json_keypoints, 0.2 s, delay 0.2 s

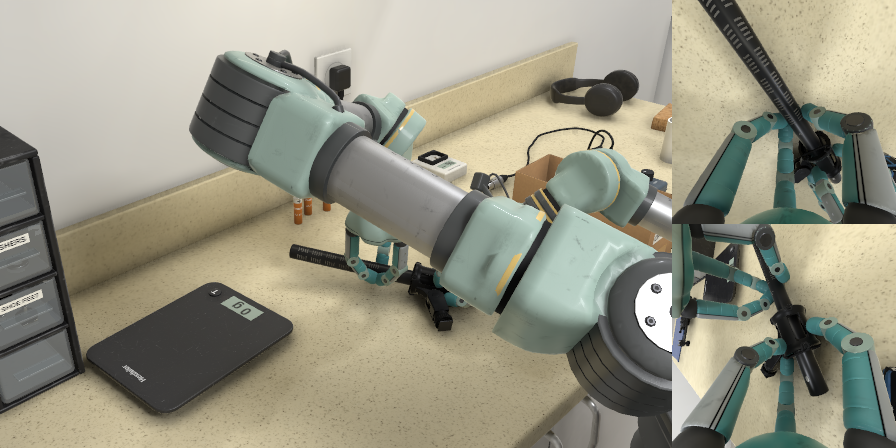R 471 305 945, -4 78 -63, 18 -61 -77, 29, tips 0 -1 145, 38 14 149, -19 16 148. L 492 396 940, 18 3 -98, 95 -28 16, 10, tips 0 30 146, 4 -1 145, -6 -1 146. Camera -389 438 1514, 87 1 -49, 2 -100 0
{"right": {"points": [476.3, 211.4, 1020.6, 466.7, 319.6, 964.1, 475.5, 289.9, 926.6], "thumb": [0.0, -1.3, 145.2], "index": [38.4, 14.4, 148.9], "middle": [-19.0, 15.8, 148.4]}, "left": {"points": [470.4, 393.0, 1057.8, 506.3, 392.2, 942.3, 477.4, 400.7, 937.3], "thumb": [0.0, 30.2, 146.4], "index": [3.6, -0.9, 145.4], "middle": [-5.8, -0.9, 145.9]}}

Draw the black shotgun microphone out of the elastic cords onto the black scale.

{"right": {"points": [475.9, 209.8, 1018.9, 467.7, 313.1, 956.2, 473.7, 292.3, 930.3], "thumb": [0.0, 10.8, 137.1], "index": [16.0, 8.6, 143.6], "middle": [-14.0, 13.5, 146.7]}, "left": {"points": [456.0, 401.2, 1053.1, 514.9, 394.7, 946.2, 472.4, 407.6, 932.1], "thumb": [0.0, 2.2, 133.4], "index": [-26.7, 16.0, 116.7], "middle": [26.7, 14.9, 117.2]}}
